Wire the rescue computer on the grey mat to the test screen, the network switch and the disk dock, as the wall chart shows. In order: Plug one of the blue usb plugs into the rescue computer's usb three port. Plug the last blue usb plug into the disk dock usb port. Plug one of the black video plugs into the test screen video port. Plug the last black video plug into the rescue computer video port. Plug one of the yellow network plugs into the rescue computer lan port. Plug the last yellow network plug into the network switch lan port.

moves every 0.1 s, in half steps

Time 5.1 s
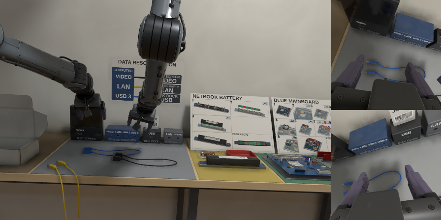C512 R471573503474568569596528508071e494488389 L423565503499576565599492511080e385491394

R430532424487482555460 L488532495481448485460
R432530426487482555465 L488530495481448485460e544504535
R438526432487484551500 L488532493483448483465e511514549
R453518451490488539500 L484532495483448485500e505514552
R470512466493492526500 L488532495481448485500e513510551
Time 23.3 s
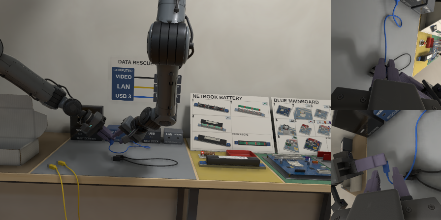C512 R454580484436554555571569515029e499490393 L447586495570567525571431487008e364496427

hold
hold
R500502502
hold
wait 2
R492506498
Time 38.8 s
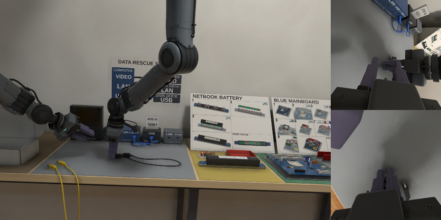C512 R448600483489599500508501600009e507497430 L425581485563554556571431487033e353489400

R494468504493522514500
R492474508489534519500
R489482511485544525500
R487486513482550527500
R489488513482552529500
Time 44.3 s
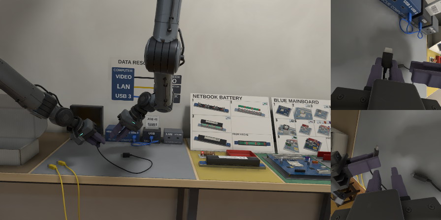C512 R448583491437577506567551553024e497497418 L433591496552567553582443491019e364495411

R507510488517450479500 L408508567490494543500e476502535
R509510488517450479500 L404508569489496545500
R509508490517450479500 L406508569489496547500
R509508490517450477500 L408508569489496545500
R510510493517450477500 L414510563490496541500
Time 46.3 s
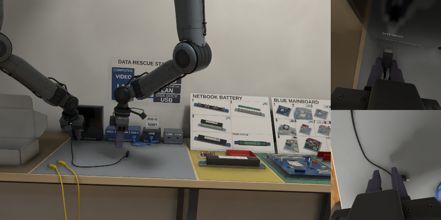C512 R455590485491600497474500596024e518495435 L396598527500590544600500501019e365495437

L500500528
L501500526
L501500524
L501500522
L498496528
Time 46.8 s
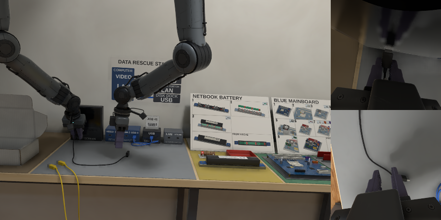C512 R455590484491600497474501596024e518495435 L396598533500590543600500500019e367495443

R500500504 L498496530
L498496532
hold
hold
hold
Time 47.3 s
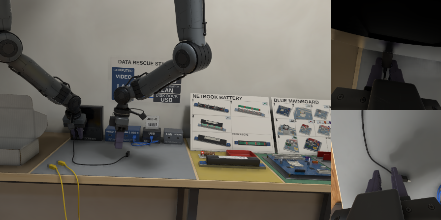C512 R454590484491600497474501596024e518495435 L396598534499591542600500500019e368494444

L499498518
L499498512
L500498504
L500500498
hold
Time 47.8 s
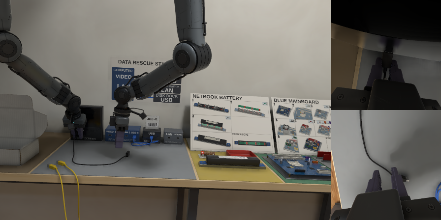C512 R455590485491600497474500596024e518495435 L396598534500590543600500501019e368495443

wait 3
L500498496
L500498494
hold
hold
L500498494500500500511
hold
hold
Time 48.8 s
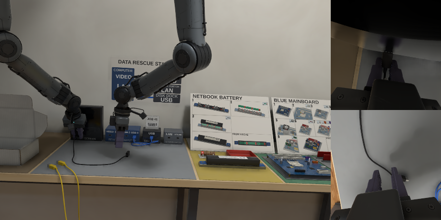C512 R455590485491600497474500596024e518495435 L396598534500590543600500501019e368495443

hold
L498500498
hold
R500500502502504500500 L500494498
R502500502500514500500 L500482492
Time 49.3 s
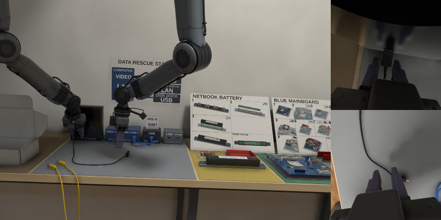C512 R455590485491600498475500597024e518495435 L396597533500590543600500501030e367495442

R504500504500528500500 L507470480500500496503
R506500508500542500500 L518460465503502488500e465502450
R507500510500554500500 L537462444505502478500
R507500512500560502500e486504465 L558470427508504468500
R509500513500560500500e484504465 L575478414510504461500
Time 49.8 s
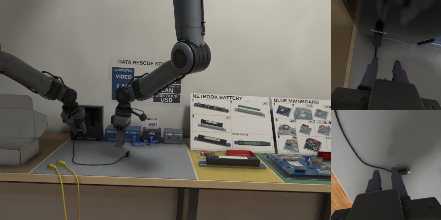C512 R456590487490599501516500599024e516496428 L404588521514588546599485499033e360495426

R509500513500560500500 L579482410512504457500
R507500512502562500500 L581484408513504453500
R511500515502562498500 L583482409513504453500
R509500513500562500500 L579482408513506455500
R509500515500562500500 L575482414512506457500
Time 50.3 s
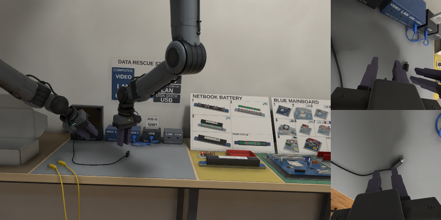C512 R459590491492599507569500573024e511497422 L426583496550568554584446491033e359492405

R509500513500560500500 L560484429508504464500
R509498513500560500500 L545488448505502474500
R509500513500562498500 L526494471505502486500
R509500513500562498500
R507500512502558500500 L500500500
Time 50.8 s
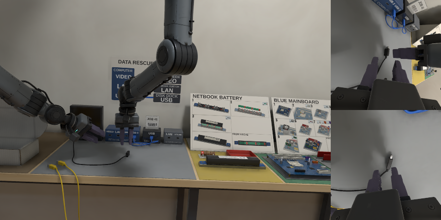C512 R461590494498600509598500522024e505497419 L436580484563554556571431486033e360491400

R507500510502556500500
R508500508500548500500
R506500508500534500500
R504500506500518498500
hold
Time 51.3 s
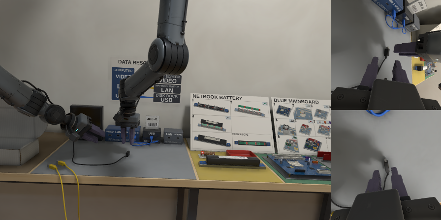C512 R463590497502599510599500484024e499497419 L436580484563554556571431486033e360491400

R500500500500502500500
hold
hold
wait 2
L500500502
hold
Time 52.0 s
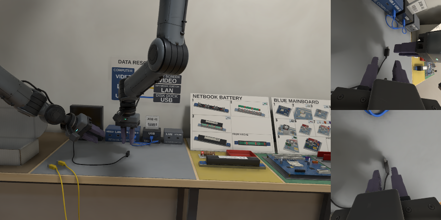C512 R463590497502599510599500483024e499497419 L436581484563554556571431486033e360491400

L500500502
hold
hold
R502506502
R502514506
R501524512
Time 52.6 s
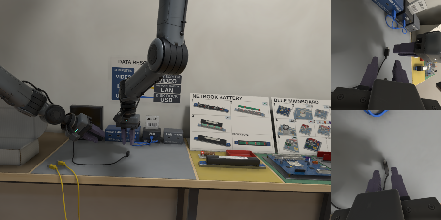C512 R463591497502599510599500483024e499497420 L436581484563554556571431486033e360491400

R501534516
R501538514
R501536510
R502530506
R502524504
